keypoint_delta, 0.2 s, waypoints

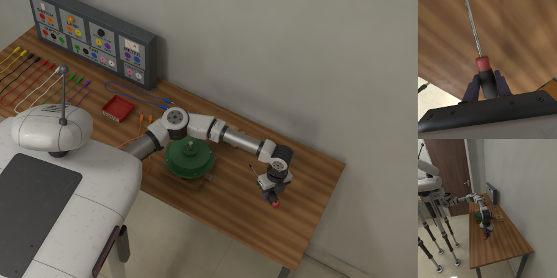R 337 1495 953, 0 100 0, 90 0 43, 33. Base. Camera 1569, 6 78 62, 100 -8 0

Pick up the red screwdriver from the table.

R490503453500500520499501481 B500500500
